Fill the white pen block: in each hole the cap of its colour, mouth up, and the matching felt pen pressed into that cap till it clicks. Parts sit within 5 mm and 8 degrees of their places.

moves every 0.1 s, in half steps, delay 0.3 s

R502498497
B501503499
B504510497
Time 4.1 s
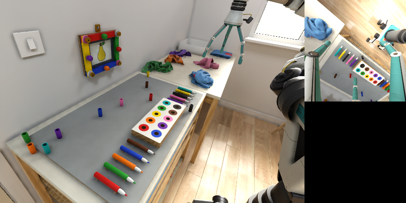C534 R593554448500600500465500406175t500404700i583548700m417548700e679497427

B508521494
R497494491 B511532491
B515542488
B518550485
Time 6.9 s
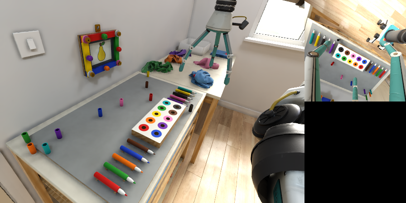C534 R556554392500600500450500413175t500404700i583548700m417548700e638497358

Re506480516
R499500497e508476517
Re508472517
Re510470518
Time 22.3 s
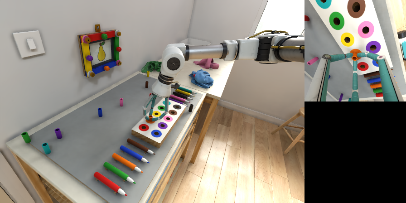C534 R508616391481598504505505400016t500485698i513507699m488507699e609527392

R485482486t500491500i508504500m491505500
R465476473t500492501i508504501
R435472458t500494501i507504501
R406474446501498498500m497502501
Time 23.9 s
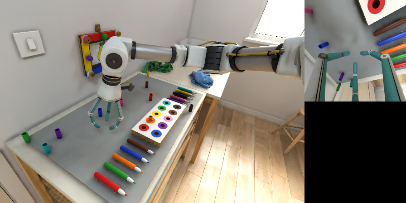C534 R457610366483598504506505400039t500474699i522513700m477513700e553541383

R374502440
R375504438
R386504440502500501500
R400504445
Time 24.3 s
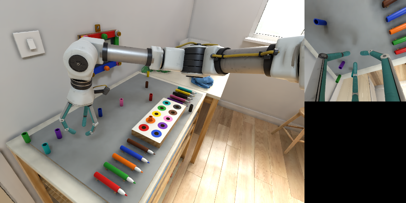C534 R437610357483599504506505400039t500474699i522513700m477513700e534540372

R424504456
R448504466
R473504480
R487504491
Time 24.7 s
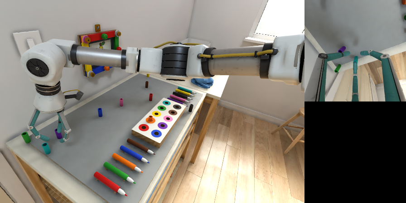C534 R419612348484599504506505400039t500474699i522513700m477513700e518537358

R496504495500500500500
R501502498
hold
hold
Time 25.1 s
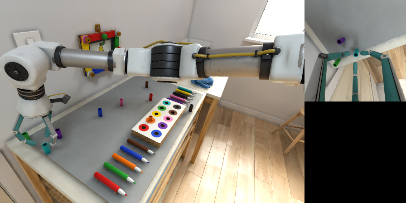C534 R413613345483598504506505400039t500474699i522513700m477513700e514536354

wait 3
R504498498
hold
hold
R501498498
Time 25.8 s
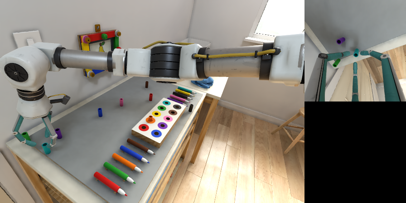C534 R413613345484599504506505400039t500474699i522513700m477513700e514536354

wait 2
R501512498t500502500i497499500m503498500
R501526498t500508500i493496500m508495500
R504534498t500511500i490494500m510494500
R502528497t500502500i497498499m504498499
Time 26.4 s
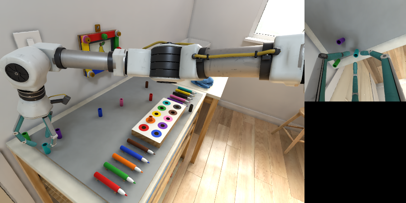C534 R414614345484599504506505400038t500474699i522513700m478513700e514537354

R502516497t500507498i491494497m509495497
R502508497t500503500i498499500m502499500
Rt500505499i494497499m506497499
R503496499t500508497i489494496m511494496
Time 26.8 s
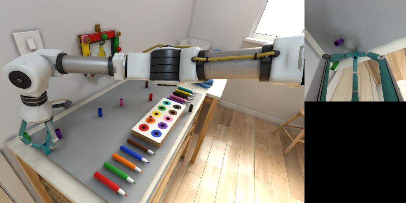C534 R414618345484599504506505400021t500482699i514508699m486508699e515538353

R517490511t500511496i484490493m517490493
R535480527
R564474549i485491494
R588472567498500499500
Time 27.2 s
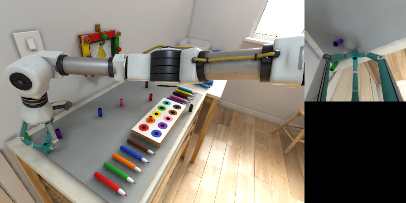C534 R414619346484599504506505400014t500486698i511507698m489507699e515539353

R605474577i485492494
R614476581498500496500
R616478582
R619480582
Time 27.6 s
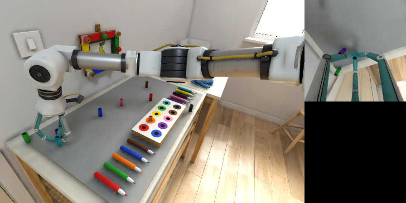C534 R426615355484599504506505400013t500486698i511506698m489506698e526540366

R616480582499500497500
R619482582
R619484582499500494500
R618482583
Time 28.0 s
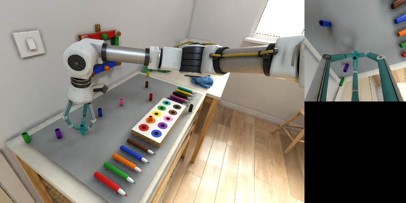C534 R444612369485599503506505400013t500486698i511506698m489506698e544540379

R618484583
R618484583498500496500
R619484582
R619484582499500494500
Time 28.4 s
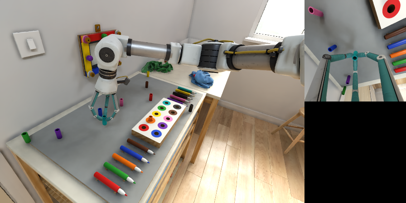C534 R463610383486599503506504400013t500486698i511506698m489506698e562538388

R619486582
R619486582
R619488582499500497500
R619486582499500497500
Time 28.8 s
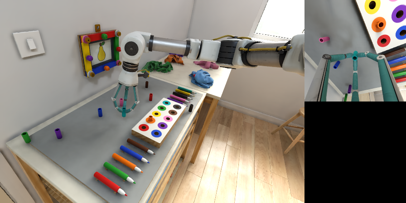C534 R482608396488599502507503400013t500486698i511506698m489506698e580534393

R617486581500500496500
R619488582
R620488580500502496500
R618490579
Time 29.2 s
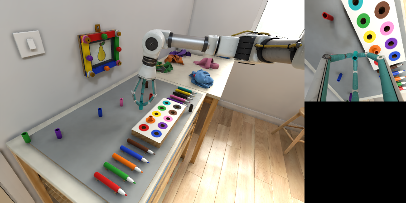C534 R501606410490599502507503400013t500486698i511506698m489506698e596529394

R612490573499500497500
R602494566499500497500i484493493
R582496551
R558498535
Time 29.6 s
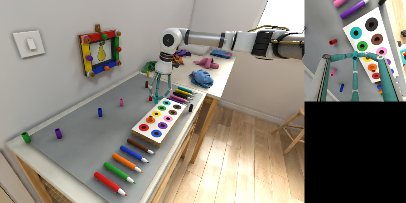C534 R519605423491600502506503400013t500486698i511506698m489506698e610523393

R533500519
R515504507i485492494m517492493
hold
hold
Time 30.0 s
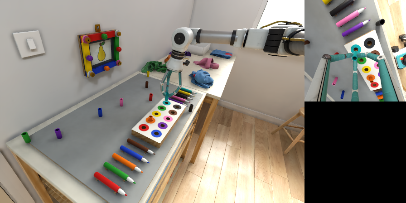C534 R531605430492600502506502400013t500486698i510507698m489506699e617519392

hold
hold
hold
hold
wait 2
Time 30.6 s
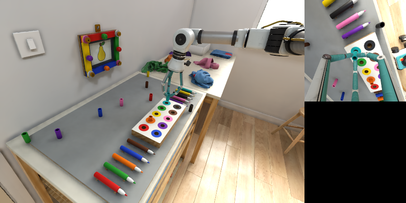C534 R531606431492600502506502400013t500486698i511507698m489506698e617519392

R497508493502500504500
R498518492505500508500
R498526492505500508500
R500530496
R500534496
R499536497
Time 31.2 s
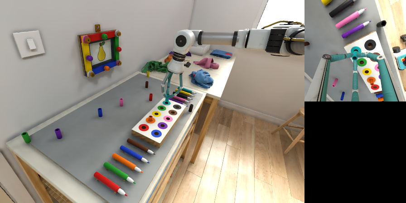C534 R530609430490599503506504400013t500486698i511507698m489506698e618519392

R502530497
R499520497
hold
hold
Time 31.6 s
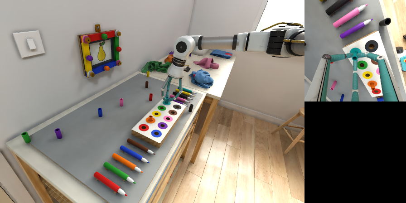C534 R530614430489599504506505400013t500486698i511506698m489506698e618521391

hold
hold
Rt500507498i489494496m513494495
R499494497t500502500i496498499m504498499
Rt500499500i500501500m499500500
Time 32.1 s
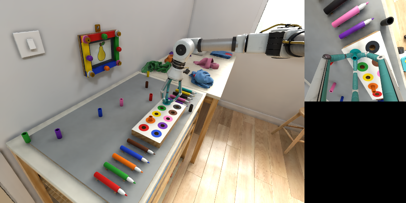C534 R530616430489599504506505400013t500486698i511507698m489506698e618521391

R499492497t500499500i501501500m499501500
R502492497t500498500i501501500m499501500
R499488494t500498500i502501500m498501500
R485482486502500501500t500494500i505503500m494503500
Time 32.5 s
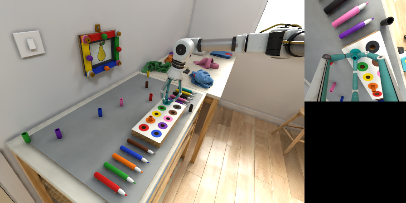C534 R530616430489599504506505400016t500484699i512507699m488507699e618521391

R462474473501500503500t500492500i508505500m491505500
R431470455501498506500t500493501i508504501
R404472442503498507500t500496501
R386476433505496508500m498501501
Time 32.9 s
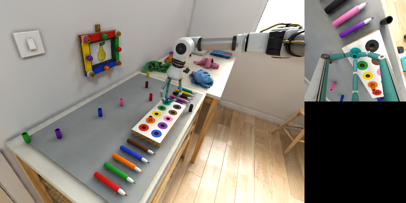C534 R528614429488599504506505400029t500478699i517510699m482510699e617521392

R375480428503496509500t500499500e427534510
R372484429505496510500e418534509
R372486429505498510500e415532507
R372488429505498510500e410534503
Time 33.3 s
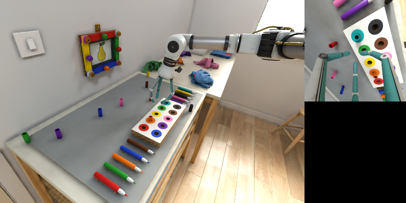C534 R512610419484599505507507400039t500474699i522513699m477513700e609525393

R369490430505498510500e406534498
R371492431503498509500e401532495
R369492430503498509500
R371494431503498509500
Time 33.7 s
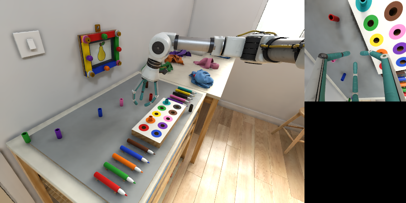C534 R491608409479597508508510401039t500474699i522513699m477513700e595531394

R370492432505498510500
R371494431505498510500
R371494431505498510500
R369498430505498510500
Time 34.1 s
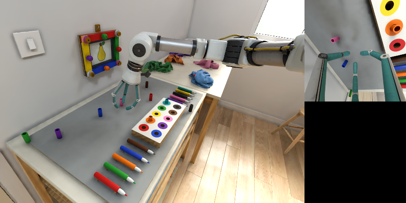C534 R469608398474596509509512401039t500474699i522513699m477513700e577535392

R371498431505498510500
R371498431507498512500
R371498431507500512500
R369498430507500512500
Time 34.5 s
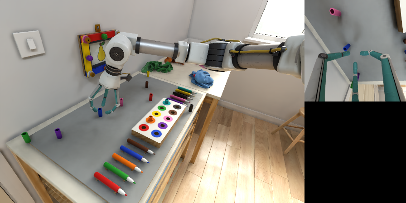C534 R448608388469594511509514401039t500474699i522513699m477513700e560538387

R370500428505500510500
R372500429505500510500
R372502429505500510500
R373504427507500512500
